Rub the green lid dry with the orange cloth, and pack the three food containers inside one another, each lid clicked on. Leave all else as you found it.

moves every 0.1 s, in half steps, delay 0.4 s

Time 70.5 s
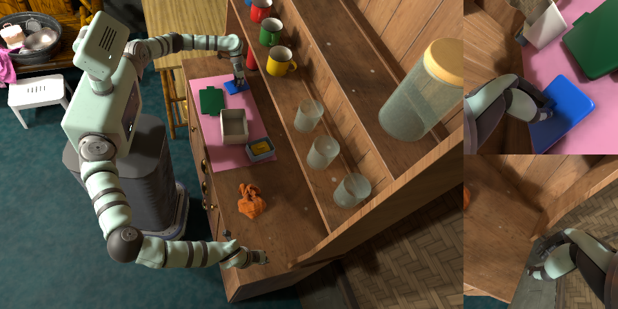C559 R544775310500600500600500509024t513521604i518558605m503558605e452706305 L534803537500600500455500590007t513473605i518453606m503453605e454754550

L496404500477502488500
L497400486473502488500
L501406468473502488500
L507432437483502491500
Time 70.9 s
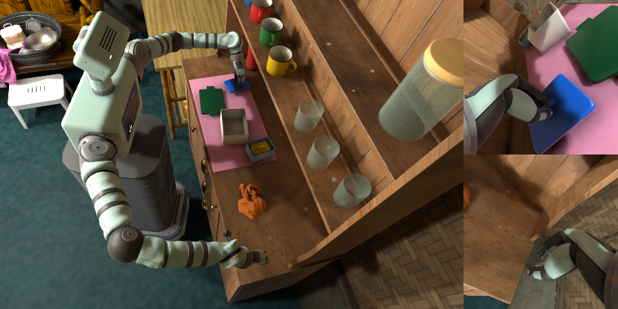C559 R544775310500600500600500509024t513521604i518558605m503558605e452706305 L534799537502600496455504589007t513473605i518453605m504453605e454753551

L511458411
L512478399
L511492395
L511498393e530528473
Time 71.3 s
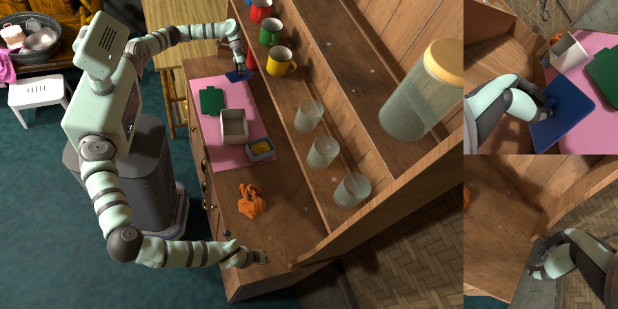C559 R543775310500600500600500509024t513521604i518558605m503558605e452706305 L534778533511597478458524587007t513473605i518453605m504453605e451748555

L513498393498502498500e537526467
L517496394e541520464
L519496396
L523498396498500500500
